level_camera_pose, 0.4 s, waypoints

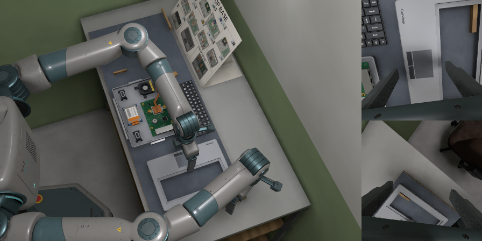R 217 1441 504, 0 100 0, -63 0 -78, 128. L 33 1600 713, -1 100 1, 39 1 -92, 105. Base. Camera 2510, 1 88 48, 100 -1 0
R554860376500600500437500422128 L508900428499600501539501408105 B500500500

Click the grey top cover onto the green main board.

L510907428499600500535500406105
